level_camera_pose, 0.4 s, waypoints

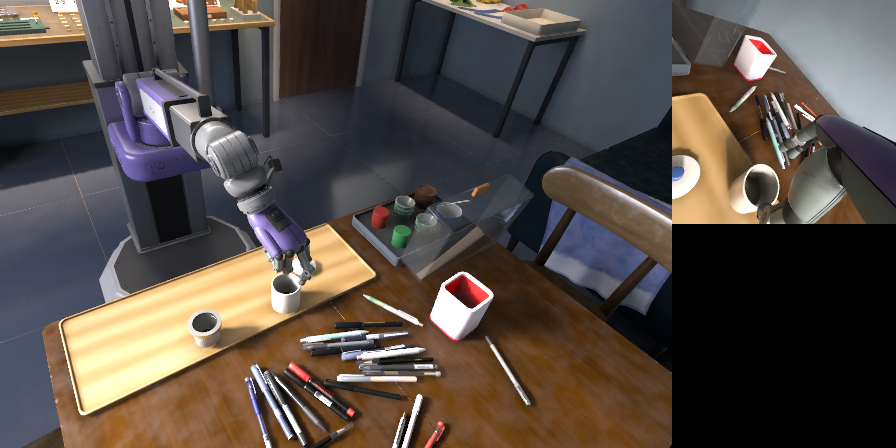R -33 569 540, 0 100 1, 82 0 -58, 64, tips 15 8 122, 24 87 123, 6 87 123, -8 31 78, -18 32 70. Base. Camera 682, 7 64 76, 99 -10 0
R492642385500600501582500442064t500500500i500500500m500500500r500500500l500500500 B500500500

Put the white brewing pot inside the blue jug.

R491652385500600500582500442065t500501500i500501500m500499500l500500501
